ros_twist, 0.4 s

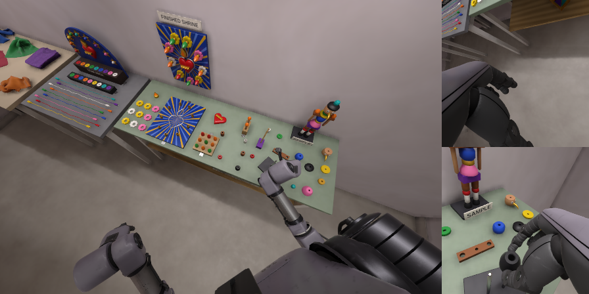R 265 -417 172, 35 -12 -93, -43 -90 -5, 15, tips 15 25 124, 22 66 126, 5 45 65, -12 42 57, -28 39 52. L 276 329 225, -34 27 -90, -93 1 36, 96, tips 15 12 123, 26 -105 124, 5 -106 125, -16 -106 122, -40 -102 103. Base. Head -28 66. Camera 212 -28 887, 36 -19 -91, -47 -88 0

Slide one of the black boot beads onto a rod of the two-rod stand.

right_twist: {linear: {x: -0.022, y: -0.001, z: -0.022}, angular: {x: 0.00, y: 0.00, z: 0.00}}
right_gripper: {position: 0.000}
right_thumb: {thumb_x: 0.000, thumb_y: 0.000, thumb_z: 0.000}
right_index: {index_x: 0.000, index_y: 0.000, index_z: 0.000}
right_middle: {middle_x: 0.000, middle_y: 0.000, middle_z: 0.000}
right_ring: {ring_x: 0.000, ring_y: 0.000, ring_z: 0.000}
right_little: {little_x: 0.000, little_y: 0.000, little_z: 0.000}
left_twist: {linear: {x: 0.000, y: 0.000, z: 0.000}, angular: {x: 0.00, y: 0.00, z: 0.00}}
left_gripper: {position: 0.096}
left_thumb: {thumb_x: 0.000, thumb_y: 0.000, thumb_z: 0.000}
left_index: {index_x: 0.000, index_y: 0.000, index_z: 0.000}
left_middle: {middle_x: 0.000, middle_y: 0.000, middle_z: 0.000}
left_ring: {ring_x: 0.000, ring_y: 0.000, ring_z: 0.000}
left_little: {little_x: 0.000, little_y: 0.000, little_z: 0.000}
cmd_vel: {linear: {x: 0.000, y: 0.000}, angular: {z: 0.000}}
head: {pan: 0.00, tilt: 0.00}
